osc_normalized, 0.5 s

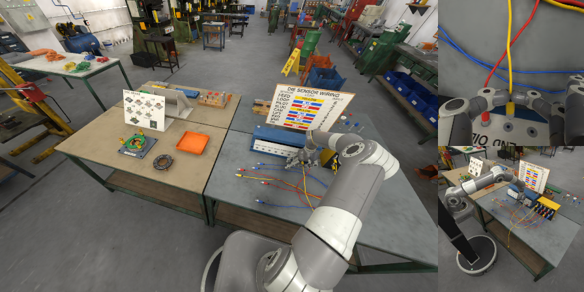R 727 -209 50, 3 -17 -99, 0 99 -17, 0, tips 0 -14 158, 30 106 172, 0 9 160, -30 94 176. Base. Camera 16 179 890, 64 19 -74, 29 -96 0

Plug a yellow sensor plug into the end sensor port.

[0.052, -0.004, -0.008, -0.005, -0.027, -0.002, 1.00, 0.000, -0.025, 0.013, 0.000, -0.007, 0.000, 0.000, 0.032, 0.025, 0.000, -0.001, 0.007, 0.000, 0.000, 0.000]
